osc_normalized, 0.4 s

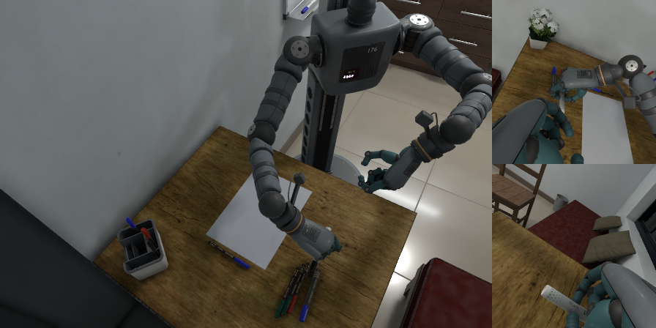R 565 -256 818, -2 18 -98, 68 72 12, 2, tips 18 34 106, 19 58 108, 6 45 62, -10 43 56, -22 42 50. L 457 -139 979, -60 -59 -54, -80 47 38, 12, tips 18 -27 107, 18 -66 108, 6 -43 74, -10 -40 66, -22 -39 59. Camera 885 -458 1656, -61 6 -79, 20 98 -8

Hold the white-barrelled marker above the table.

[-0.046, 0.104, 0.187, 0.396, 0.067, -0.159, 1.00, 0.000, 0.000, 0.000, 0.000, 0.000, 0.000, 0.000, 0.000, 0.000, 0.000, 0.000, 0.000, 0.000, 0.000, 0.000, 0.093, 0.002, -0.046, -0.206, -0.110, 0.083, 0.74, 0.000, 0.000, 0.000, 0.000, 0.000, 0.000, 0.000, 0.000, 0.000, 0.000, 0.000, 0.000, 0.000, 0.000, 0.000]
